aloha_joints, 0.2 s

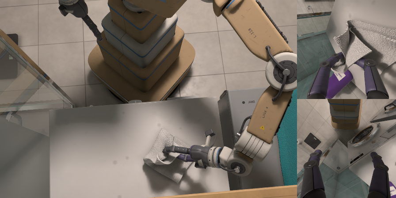R joints 122 -14 -92 90 -80 30 106, 283 26 1068, 0 0 -100, 0 100 0, 126, tips 0 -74 146, 0 74 147. L joints 76 81 -105 72 -26 54 31, 399 475 926, 43 -70 -57, -11 59 -80, 3, tips 0 8 145, 0 -11 148. Torso joints 523. Camera 495 472 1935, -18 -15 -97, -65 76 0
[1.326, 1.416, -1.831, 1.251, -0.457, 0.942, 0.543, 0.02, 0.000, 0.008, 0.145, 0.000, -0.011, 0.148, 2.126, -0.237, -1.599, 1.572, -1.402, 0.523, 1.846, 1.00, 0.000, -0.074, 0.146, 0.000, 0.074, 0.147, 0.523]

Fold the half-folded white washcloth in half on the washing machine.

[1.167, 1.358, -1.798, 1.072, -0.274, 1.124, 0.619, 0.00, 0.000, -0.005, 0.139, 0.000, 0.015, 0.134, 2.126, -0.236, -1.599, 1.572, -1.403, 0.523, 1.846, 1.00, 0.000, -0.074, 0.146, 0.000, 0.074, 0.147, 0.523]
